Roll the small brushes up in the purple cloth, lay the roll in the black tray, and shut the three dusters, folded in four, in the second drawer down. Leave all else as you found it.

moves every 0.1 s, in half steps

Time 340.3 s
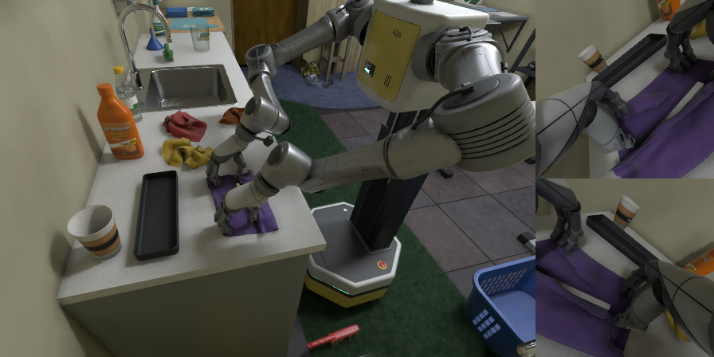C542 R470643408501600496406499466044t514523634i525584635m506582635r488580631e494589508 L481643367499600504599501517042t514477634i525417635m506419635r489421631e571546330

R494506499i500504500r500503500 L494506501t499503500i500497500m500493501r500498500
R494506499t499491500i500506500m500511501r500505500 L496506501t499505500i500494500m500490501r500495500
R494506501t499493500 L496506501i499497500m500493501r500497500
R494506501t499491499i500505499m500511501r500506500 L496506501t499506500i499494500m500490501r500494500
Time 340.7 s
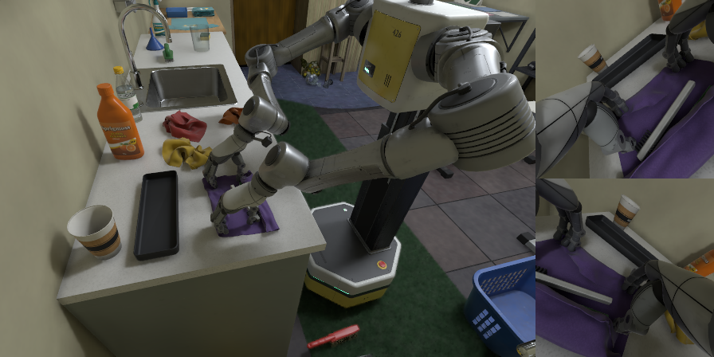C542 R469643407501600496406499466060t513514634i525590635m507589635r488585631e494588508 L480643367498600504599501517053t513481634i525412635m506412635r489416631e570546330

R494506501t499493499i500502500 L496506501t499504500i500497500m500493501r500497500
R494506501t499496500m500510501r500505500 L496506501t499505500i500495500m500491501r500495500
R494506501i500500501m500509502r500505500 L496506501i500498500
R494506501i500501500m500508501r500505500 L494506501t499506500i500498500m500491500r500494500
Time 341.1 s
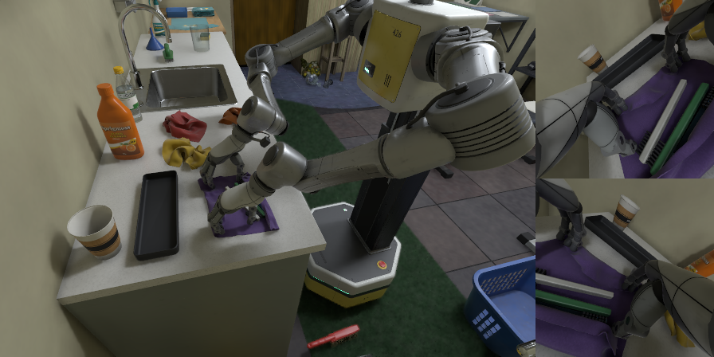C542 R468643407500600496406499466070t512509634i525592635m507597635r488591631e494588507 L479643367498600504599501517063t512487634i525407635m507407635r489411631e570546331

R494506501t500499500i500502500m500507501r500504500 L494506499t499504500i500501500m500493500r500497500
R494508501t500497500i500504500m500507500r500504500 L494506501t499506500i500498500m500491500r500495500
R494506501i500503500m500504501 L496506501t500503500m500494501r500497500
R493506503t499495500i500504500m500506500r500505500 L496506501t499505500i500495500m500492501r500494500
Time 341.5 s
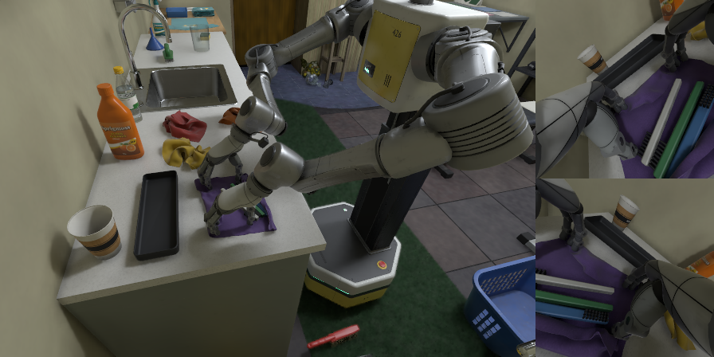C542 R466643406500600496406499466076t511506634i525596635m507602635r488596632e494588507 L477643366498600504599501517073t512492634i525405635m507401635r488405631e569546331

R493504503t500498500i500502500m499503501r500503500 L496506501m500494501r500497500
R494506501t499495500i500505500m499506500r500505500 L496508501t499506500i500493500m500492500r500495500
R494504501t500498500i500502500m499503501r500502500 L496508501i500497500m500494500
R494504501t499495500i500505500m500505500r500505500 L496508501t499506500i500496500m500492500r500494500
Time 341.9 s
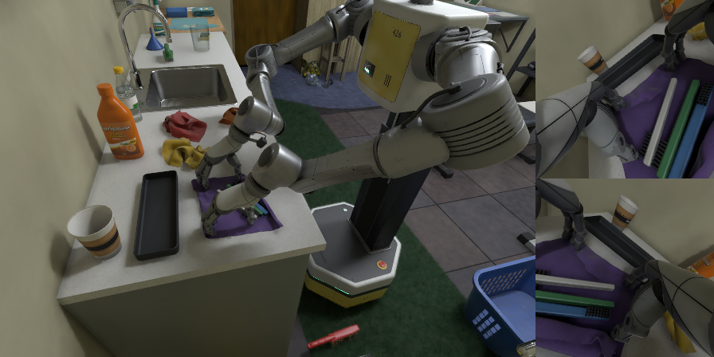C542 R465643406500600496406499466085t511502634i525600635m506605635r488601632e494588506 L476643366498600504599501517085t511498634i525399636m507395635r488400631e568547331

R492506500t500498500i500502500m500502501r500502500 L496506501
R494506501t499495500i500505500m500505500r500505500 L496506501t499506500i500495500m499492500r500494500
R494504501t500498500i500502500m500503501r500502500 L496508501
R494506501t499495500i500505500m500506500r500505500 L496506501t499505500i500495500m499493500r500495500
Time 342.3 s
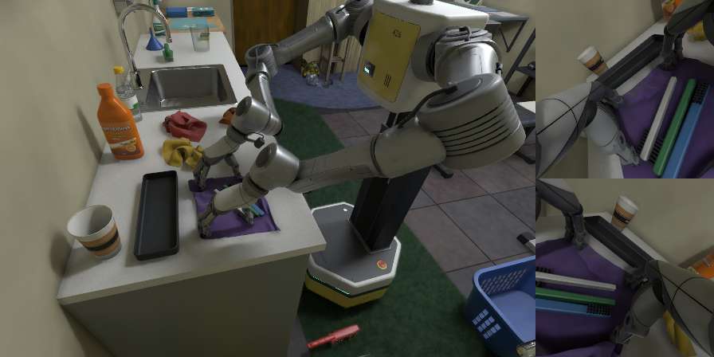C542 R464643405500600496406499466093t510497634i525605635m506609635r488605632e494588506 L475643366498600504599501517097t510504634i525393635m506389635r488393631e567547332

R494506499t499496500i500504500m500506500r500504500 L496506501
R496506499 L496506501
R496504501 L496506501t500499500i500501500
Rm501501500 Lt500493501i500505501m500504501r500504500
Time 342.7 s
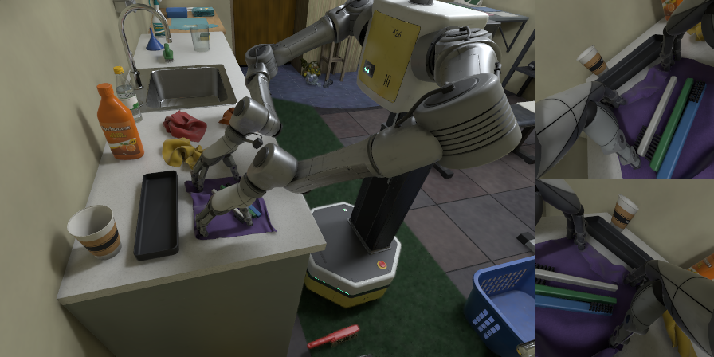C542 R463643405500600496406499466102t509493634i525609635m506614635r488609632e494587505 L474643366498600504599501517102t509506634i525391635m506385635r488391631e566547332

R500506502m501499500 Lt500486502i500508502m500506501
R500506502 Lt500485502i500509502m500507501
Rm500498501 Lt499491501i500506501
Rm500497501 Lt499498500i500502500r500501500
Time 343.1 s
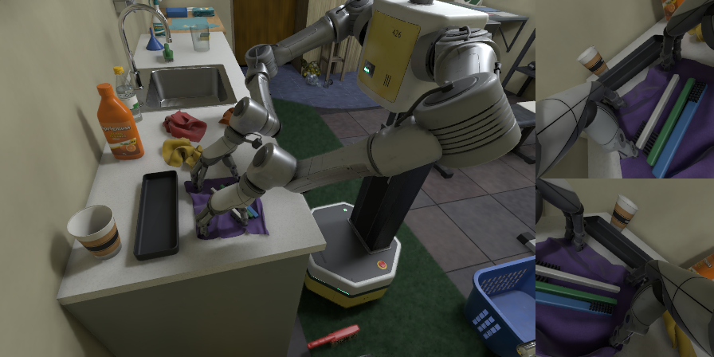C542 R462643405500600496406499466101t509493634i525609635m507613635r488609632e494588505 L473643366498600504599501517083t511494636i525399637m506391635r488395631e566547332

Rm500497501 Lt498503499i500499499m500501500r500502500
Rm500496501 Lt498505499i500498499
Rm500496501 Lt499505499r500502500
Rm500495501 Lt499504499
